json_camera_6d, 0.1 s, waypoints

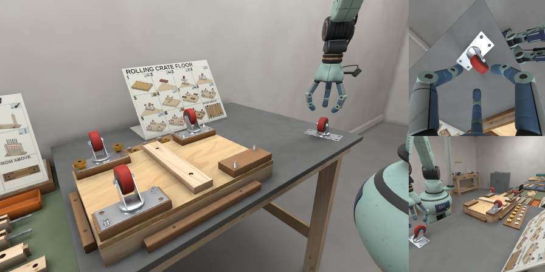R 427 -106 813, 4 92 39, -52 35 -78, 59, tips 0 -37 146, 33 19 146, -32 19 147. Base. Camera 352, -5 -92 -39
{"arm": {"position": [0.427, -0.106, 0.813], "rotation": [0.853, 0.173, -0.493, -0.521, 0.348, -0.779], "gripper": 0.059, "thumb": [0.000, -0.037, 0.146], "index": [0.033, 0.019, 0.146], "middle": [-0.032, 0.019, 0.147]}, "base": [0.000, 0.000, 0.000]}

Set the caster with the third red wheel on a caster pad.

{"arm": {"position": [0.441, -0.093, 0.820], "rotation": [0.873, 0.153, -0.463, -0.486, 0.360, -0.796], "gripper": 0.059, "thumb": [0.000, -0.038, 0.147], "index": [0.034, 0.018, 0.146], "middle": [-0.033, 0.019, 0.146]}, "base": [0.000, 0.000, 0.000]}
